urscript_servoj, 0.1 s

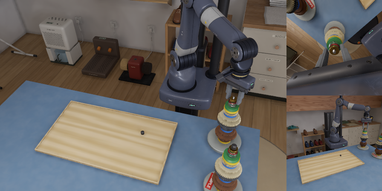R joints -42 17 80 0 82 -110, 367 277 272, 1 1 -100, -48 -88 -1, 37. Torso joints 468. Base. Camera 1192 248 1017, -67 -29 -68, -34 94 -6
servoj([-0.7308, 0.3007, 1.3895, 0.0036, 1.4382, -1.9135])
rq_move(168)
set_torso([0.468])
set_base([0.000, 0.000, 0.0000])

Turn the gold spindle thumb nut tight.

servoj([-0.7332, 0.3039, 1.3834, 0.0004, 1.4479, -2.4255])
set_base([0.000, 0.000, 0.0001])
